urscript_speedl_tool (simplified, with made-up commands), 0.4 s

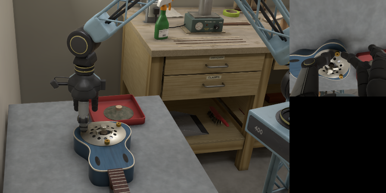R -149 695 1127, 0 100 -1, -7 1 100, 18, tips 0 -22 176, 30 100 173, 0 19 177, -30 101 173. Camera 780, 3 46 89, 100 -7 0

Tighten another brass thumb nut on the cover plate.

speedl(in_tool([0.000, 0.000, -0.004, 0.00, -0.02, -1.81]), a=5)
rq_move(221)
set_thumb([0.000, -0.002, 0.000])
set_index([0.000, 0.056, -0.037])
set_middle([0.000, 0.002, 0.003])
set_ring([0.000, 0.050, -0.034])
